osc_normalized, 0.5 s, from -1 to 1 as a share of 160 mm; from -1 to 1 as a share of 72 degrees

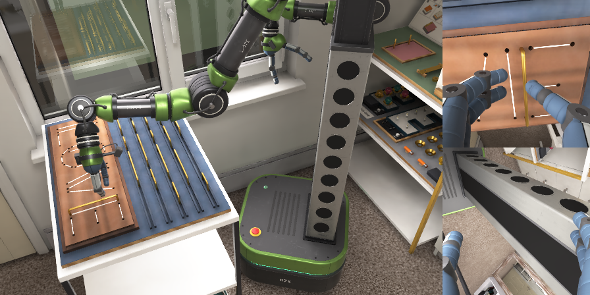R 66 -145 911, -65 27 -71, -76 -20 62, 126, tips 0 -75 146, 12 74 147, -12 74 147. L 534 520 872, -2 4 -100, -42 91 4, 21, tips 0 20 145, 12 -19 147, -12 -19 147. Base. Camera -48 1239 1754, 21 -72 -67, -97 -24 -5

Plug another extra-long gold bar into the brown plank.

[-0.002, -0.002, 0.000, 0.000, 0.000, 0.000, -1.00, 0.000, 0.000, 0.000, 0.000, 0.000, 0.000, 0.000, 0.000, 0.000, -0.399, -0.638, -0.003, -0.163, 0.014, -0.612, 0.65, 0.000, 0.000, 0.000, 0.000, 0.000, 0.000, 0.000, 0.000, 0.000, 0.000, 0.000, 0.000]
